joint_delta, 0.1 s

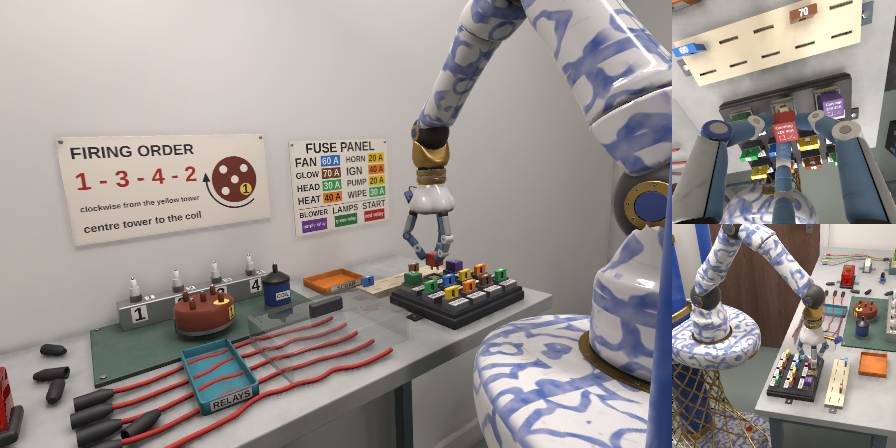R joints -9 25 -5 107 2 48 117, 499 33 92, 0 -1 -100, -41 -91 1, 26, tips 0 -22 146, 18 11 146, -17 9 145. Torso joints 543. Base. Camera -212 417 304, 96 -24 -17, -25 -97 -6

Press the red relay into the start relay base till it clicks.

R496504498503498494506485t500514494i485488491m515491492 B500500500
